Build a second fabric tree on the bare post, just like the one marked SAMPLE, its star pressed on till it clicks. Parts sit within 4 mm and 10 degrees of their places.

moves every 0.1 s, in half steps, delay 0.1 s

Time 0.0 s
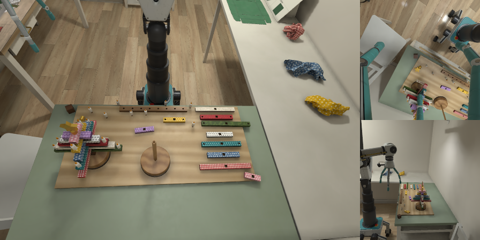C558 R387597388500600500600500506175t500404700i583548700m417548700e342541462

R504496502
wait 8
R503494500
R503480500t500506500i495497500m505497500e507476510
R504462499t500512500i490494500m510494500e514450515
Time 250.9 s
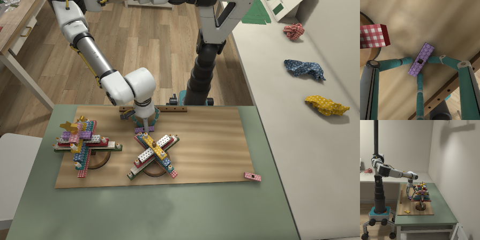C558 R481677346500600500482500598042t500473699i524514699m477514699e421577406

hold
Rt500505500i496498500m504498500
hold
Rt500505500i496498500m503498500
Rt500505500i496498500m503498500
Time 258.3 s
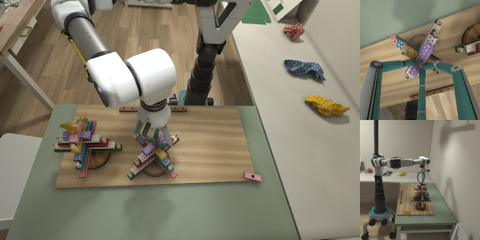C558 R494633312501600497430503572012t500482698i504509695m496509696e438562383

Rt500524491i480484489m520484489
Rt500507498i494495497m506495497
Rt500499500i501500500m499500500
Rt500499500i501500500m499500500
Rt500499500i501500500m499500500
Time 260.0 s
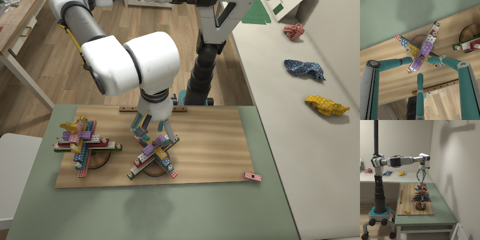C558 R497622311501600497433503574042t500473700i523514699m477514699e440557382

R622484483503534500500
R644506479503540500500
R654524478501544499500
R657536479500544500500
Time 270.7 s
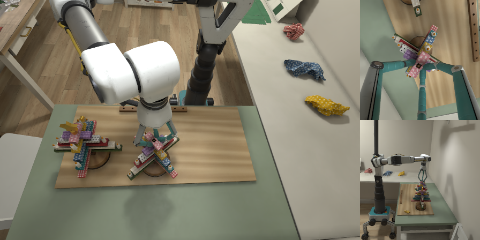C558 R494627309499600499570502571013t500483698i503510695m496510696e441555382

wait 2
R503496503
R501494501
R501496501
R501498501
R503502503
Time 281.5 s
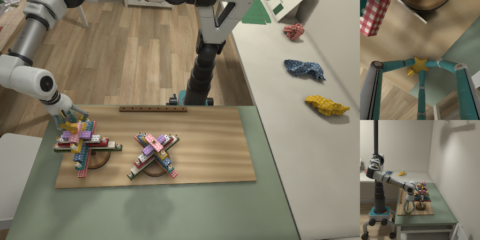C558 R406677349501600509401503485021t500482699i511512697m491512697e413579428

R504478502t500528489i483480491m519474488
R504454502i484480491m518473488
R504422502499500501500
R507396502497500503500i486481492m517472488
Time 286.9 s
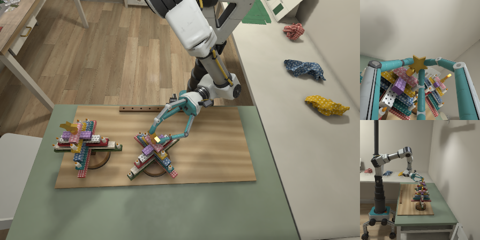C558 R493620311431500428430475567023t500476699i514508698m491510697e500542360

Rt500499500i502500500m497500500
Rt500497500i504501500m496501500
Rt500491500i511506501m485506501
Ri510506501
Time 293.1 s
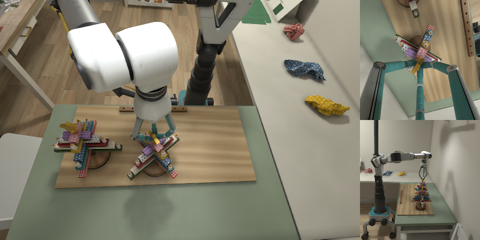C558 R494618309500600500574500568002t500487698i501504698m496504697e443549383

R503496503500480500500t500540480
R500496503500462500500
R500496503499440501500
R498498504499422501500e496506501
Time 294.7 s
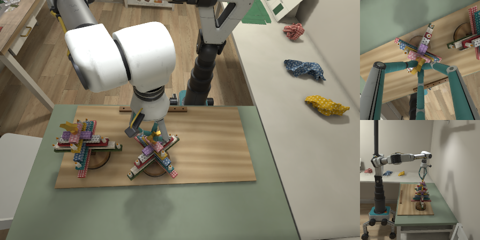C558 R492618309500600500432500574002t500489697i500505698m496504697e442552383

hold
hold
hold
R503498500
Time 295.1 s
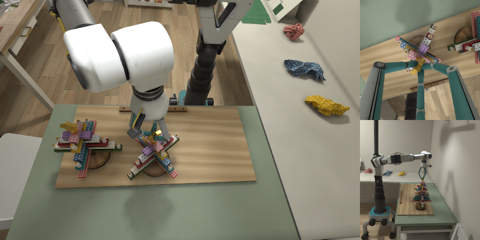C558 R492618310500600500430500572002t500489697i500505698m496504697e442553383

R503504500
R504508502
R503512503
R503514503
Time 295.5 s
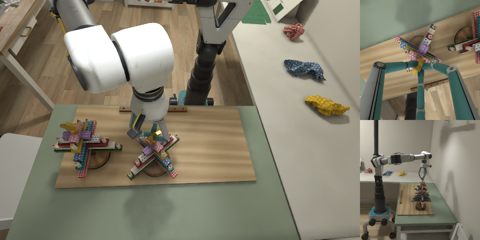C558 R492619309500600500430500572002t500489697i500505698m496505697e442553382

R504518502
R503522503
R501524501
R501528501
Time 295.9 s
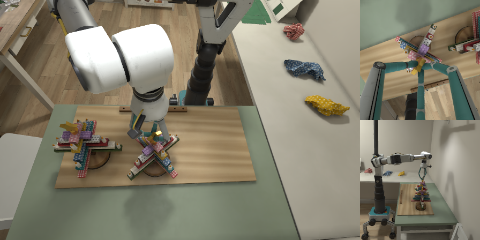C558 R492619310501600500430501572002t500489697i500505698m496505696e441553382

R503532500501500501500
R501500499500500500500
R503496500501500501500
hold
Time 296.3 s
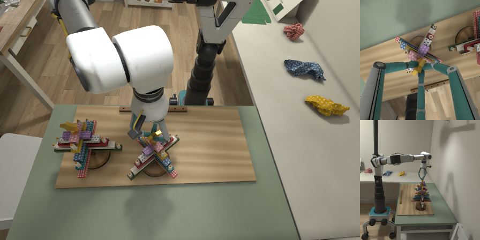C558 R492620309501600500430501572002t500490696i500506698m497506697e441554382

R503498503
hold
hold
R503494503t500534484i459471469m541473472
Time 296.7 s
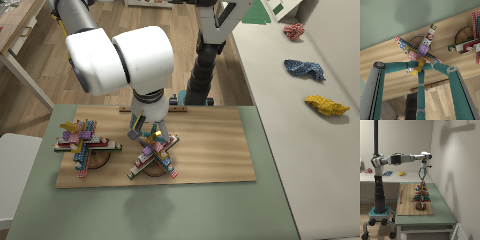C558 R492620309500600500430500572002t500490696i500506698m497506697e442553382

R503490503t500516494i480486489m520487490
R503488503t500500499i499500500m501500500
R504486504t500499500i500501500m500501500
Rt500499500i499500499m499501500
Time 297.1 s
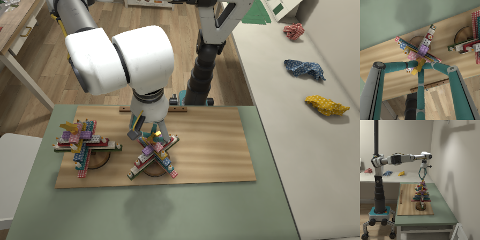C558 R492619309500600500430500572007t500487696i503508700m495506698e442553382

R504488504t500499500i499500499m499501500
R503478503t500498499i501500498m498501499
R501458501t500491501i510503499m492504500
R501432507t500490502i513503500m491503501
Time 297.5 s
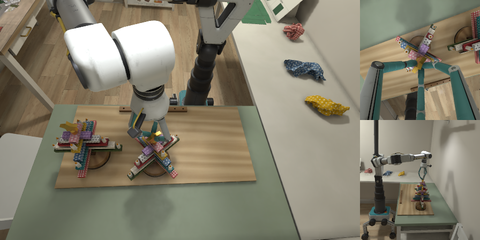C558 R492617309500600500430500572011t500485696i505509698m492508697e442552382

R502414517t500494502i511502501m492502502
R501414548t500499502
R498424581t500502501m498500501e468474545
R495446607i501500500e452486560
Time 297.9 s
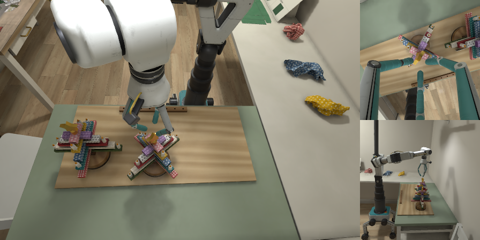C558 R492604313500600500430500572030t500477699i517511699m483511699e440548386

R495464616m499500500
R496480602
R498488578
R501494548
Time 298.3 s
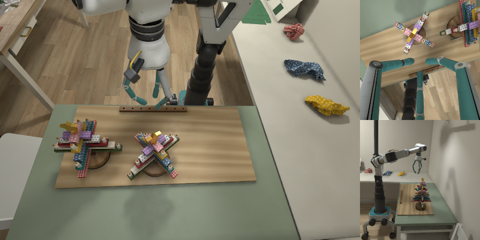C558 R491598330500600499430501572030t500478699i518511699m482511699e433547395

hold
hold
hold
hold
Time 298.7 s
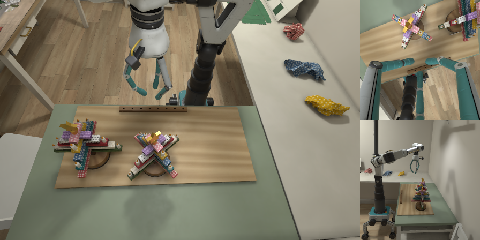C558 R491598334500600500430500572030t500478699i518511699m482511699e432548396

hold
hold
hold
hold
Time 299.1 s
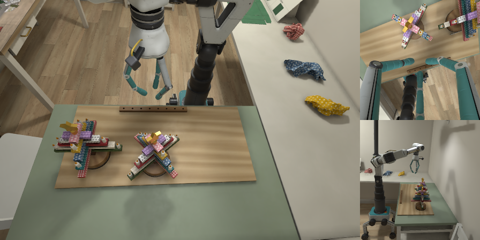C558 R491598334500600500430500572030t500478699i518511699m482511699e432548396

hold
hold
hold
hold
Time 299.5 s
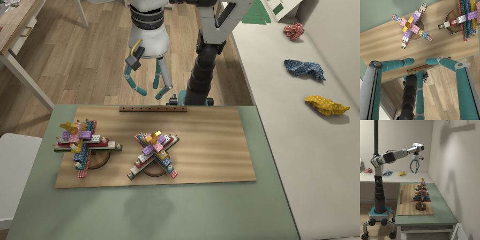C558 R491598334500600500430500572030t500478699i518511699m482511699e432548396

done
